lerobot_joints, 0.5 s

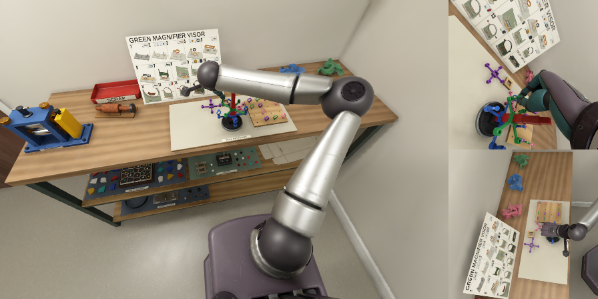R joints 35 57 86 95 -105 76 56, 628 68 148, 12 -36 -93, 99 7 10, 0, tips 15 42 124, 17 51 126, 7 45 63, -10 43 56, -22 42 51. Torso joints 627. Base. Camera 14 144 642, 57 -8 -82, -13 -99 0
{"j1.pos": 35.5, "j2.pos": 57.3, "j3.pos": 86.1, "j4.pos": 95.3, "j5.pos": -105.0, "j6.pos": 75.9, "j7.pos": 55.7, "grip.pos": 0, "thumb_x.pos": 15.0, "thumb_y.pos": 41.6, "thumb_z.pos": 124.1, "index_x.pos": 17.5, "index_y.pos": 51.3, "index_z.pos": 125.6, "middle_x.pos": 6.7, "middle_y.pos": 44.8, "middle_z.pos": 62.8, "ring_x.pos": -10.0, "ring_y.pos": 42.8, "ring_z.pos": 56.0, "little_x.pos": -21.7, "little_y.pos": 41.6, "little_z.pos": 51.0, "t1.pos": 627.4, "forward.pos": 0.0, "left.pos": 0.0, "turn_left.pos": 0.0}

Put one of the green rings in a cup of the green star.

{"j1.pos": 35.3, "j2.pos": 57.7, "j3.pos": 85.3, "j4.pos": 95.8, "j5.pos": -105.7, "j6.pos": 75.5, "j7.pos": 56.5, "grip.pos": 0, "thumb_x.pos": 15.9, "thumb_y.pos": 50.4, "thumb_z.pos": 121.3, "index_x.pos": 18.1, "index_y.pos": 43.5, "index_z.pos": 122.7, "middle_x.pos": 6.7, "middle_y.pos": 44.6, "middle_z.pos": 63.1, "ring_x.pos": -10.1, "ring_y.pos": 43.0, "ring_z.pos": 55.7, "little_x.pos": -21.1, "little_y.pos": 40.8, "little_z.pos": 51.3, "t1.pos": 627.4, "forward.pos": -0.1, "left.pos": 0.0, "turn_left.pos": 0.0}
